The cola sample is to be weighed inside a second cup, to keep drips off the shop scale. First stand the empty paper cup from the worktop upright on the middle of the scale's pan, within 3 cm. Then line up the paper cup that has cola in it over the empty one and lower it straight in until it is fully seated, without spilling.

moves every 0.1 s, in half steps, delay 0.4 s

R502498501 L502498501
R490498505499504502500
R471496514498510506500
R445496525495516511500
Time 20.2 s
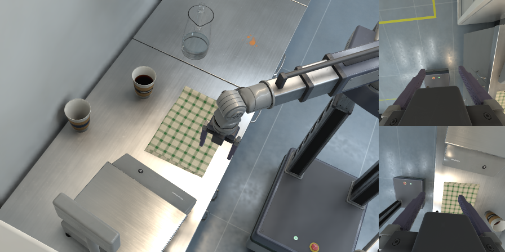C559 R550789399500600500410500544080e573726409 L601789286500600500410500544080e620726302

R425496536494522515494
R407494545492528519500
R395492550492530521491
R391490551491532522500
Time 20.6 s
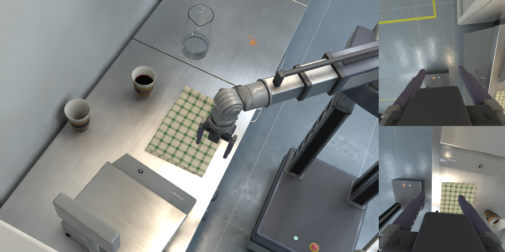C559 R546789401498600499412498548080e572726410 L600789286500600500410500544080e620726303

R391488551491532522491
R391484551491532522500
R390484553491532522491
R390482553491532522500
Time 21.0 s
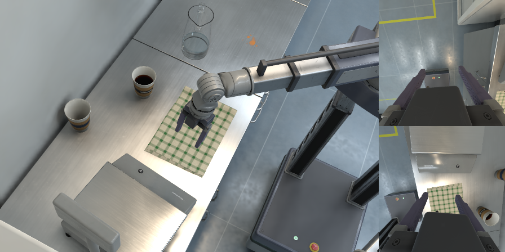C559 R526788410485599495423492564065e561726419 L600789286500600500410500544080e620726303

R392480554491532522490
R393478552491532522500
R393476552491532522490
R392474554492532521500
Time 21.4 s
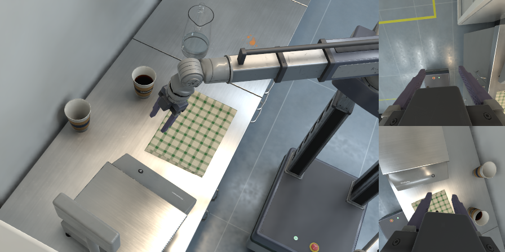C559 R503786420469595494442486580047e549726428 L600789286500600500410500544080e620726302

R394474554492532521497
R399474553492532521500
R407474547492528519500
R423476540495522517500
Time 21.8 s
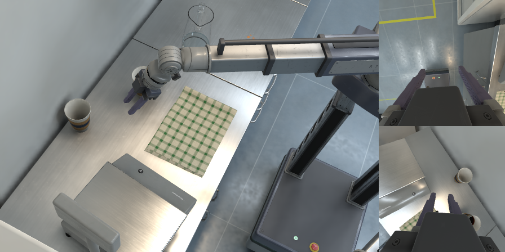C559 R480782430454589496463485592029e535726435 L600789286500600500410500544080e620726302

R443480529496518513500
R468486518498512508500
hold
hold
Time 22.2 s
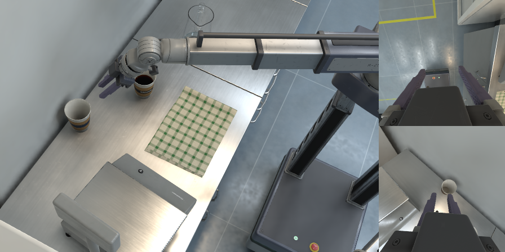C559 R459778440443582502485488598026e522726440 L600789286500600500410500544080e620726302

hold
hold
hold
hold
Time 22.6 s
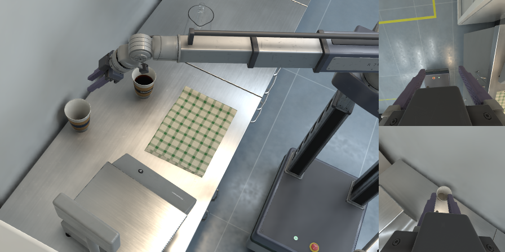C559 R453776443440580505492489599026e516726442 L600789286500600500410500544080e620726302

R502498499 L502500499
R502506499e499512502 L502508499e500512500
R502518501e499524502 L504520499e500524500
R502532501e499536502 L504534501e500536500
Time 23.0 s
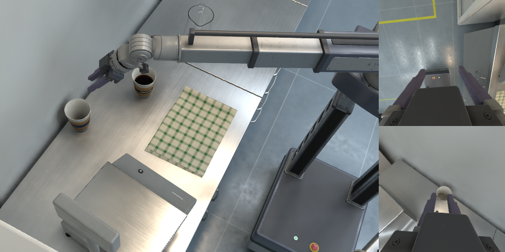C559 R453776443440580505492488599026e516726442 L600789286500600500410500544080e620726302

R502542501e498544501 L502544501e500544500
R504550499e495548503 L502554501e498548499
R504556499e493548502 L502558501e500548500
R502554501e493548502 L502558501e500548500
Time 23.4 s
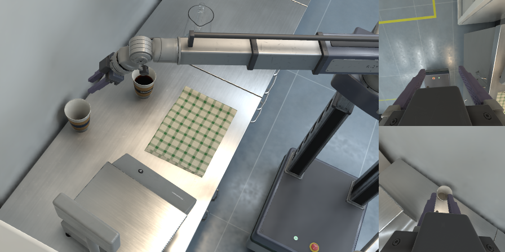C559 R453779443440580505492488599026e516728442 L601792286500600500410500544080e620728302

R502554501e493548502 L502560499e500548500
R502550501e498548501 L502558499e500548500
R502550499e499548502 L502558499e500548500
R502548499e499546502 L502556501e500546500
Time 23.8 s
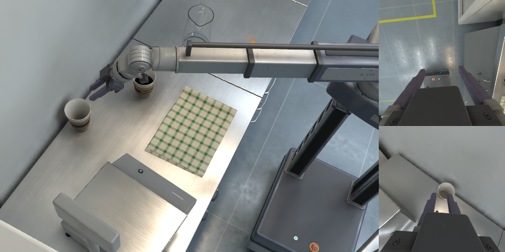C559 R453790443441581504492489599026e516738442 L601802286500600500410500544080e620738302

R502550499e498546501 L502558501e499546502
R502550501e499548502 L502558501e499548502
R502550501e498548501 L502558501e500548500
R504552501e499548502 L502560501e500548500
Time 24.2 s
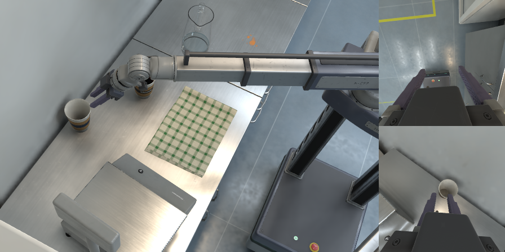C559 R453800443441581504492489599026e515748442 L601812286500600500410500544080e620748302

R504550501e499546502 L502558499e500546500
R502550501e499546502 L504558499e500546500
R502550499e498548501 L504558499e500548500
R502548499e500548500 L502556501e500548500
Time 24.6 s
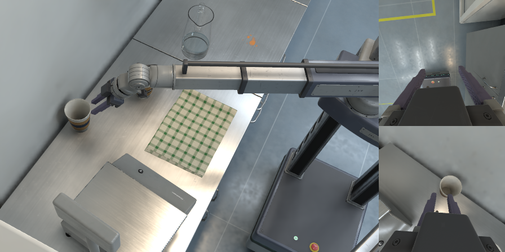C559 R453810443441581504492489599026e515758442 L600822286500600500410500544080e620758302

R502542499e504546501 L502548501e498546499
R502532501e506542502 L502538501e500542500
R502518501e504526501 L502522501e500526500
hold
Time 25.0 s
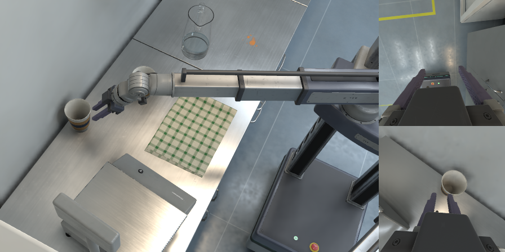C559 R453820443441581504492489599026e515768442 L601832286500600500410500544080e620768302

hold
R479494502
R453496503
R437496502
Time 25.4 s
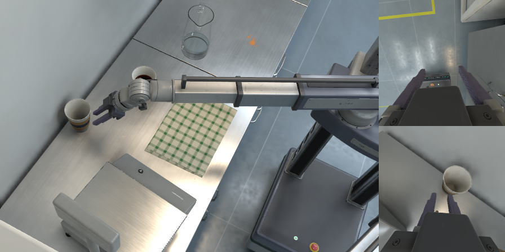C559 R453826443440580505492488599026e516776442 L601839286500600500410500544080e620776302

R442498499
R456506500500500492500 L502498499
R473518498501502484500
R484522499501504477500
